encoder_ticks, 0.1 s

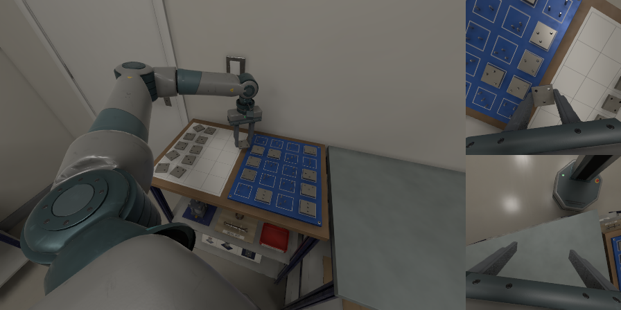R joints -31 135 29 114 123 -68 40, 519 -344 251, 0 0 -100, 0 100 0, 128. L joints 93 64 -100 100 -91 82 -83, 580 440 64, 0 1 -100, -87 50 0, 49. Torso joints 730. Base. Head 44 44. Camera 114 57 578, 51 49 -70, 69 -72 0
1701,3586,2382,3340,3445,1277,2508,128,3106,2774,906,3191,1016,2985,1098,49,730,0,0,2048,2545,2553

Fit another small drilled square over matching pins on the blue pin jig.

1701,3586,2382,3340,3445,1277,2508,128,3098,2713,918,3210,1014,2985,1315,40,730,0,0,2048,2545,2553
